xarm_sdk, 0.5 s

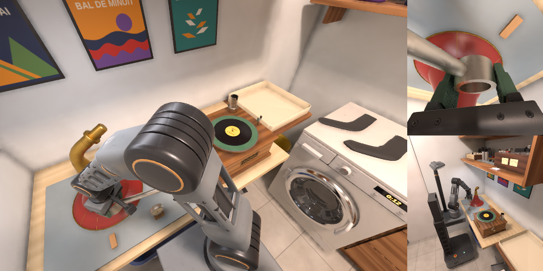R 371 275 135, 12 11 -99, -70 71 -1, 56. Base. Camera 9 124 714, 59 -36 -72, -52 -85 0
arm.set_servo_cartesian([371.5, 275.3, 134.9, -179.7, 9.6, -135.2])
arm.set_gripper_position(503)
base.move(0.0, 0.0, 0.0)

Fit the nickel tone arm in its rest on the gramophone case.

arm.set_servo_cartesian([415.0, 136.0, 165.5, -179.3, 7.4, -148.6])
arm.set_gripper_position(414)
